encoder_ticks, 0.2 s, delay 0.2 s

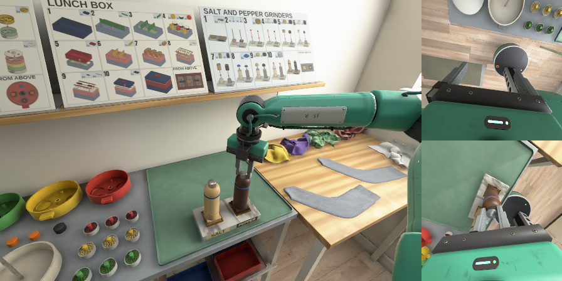R joints 126 57 -120 116 -72 84 106, 500 -295 196, -1 0 -100, -80 -60 0, 25. L joints 139 80 -98 128 124 -116 55, 335 382 336, 0 0 -100, 0 -100 0, 110. Torso joints 601. Base. Head -22 30. Camera 138 -34 567, 80 -32 -50, -37 -93 0
3487,2701,686,3372,1228,3001,3255,25,3632,2962,932,3502,3453,732,2672,110,601,0,0,2048,1799,2390

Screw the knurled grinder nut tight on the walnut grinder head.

3496,2699,673,3372,1231,2994,3383,18,3631,2963,931,3504,3452,734,2671,110,602,0,0,2048,1799,2391
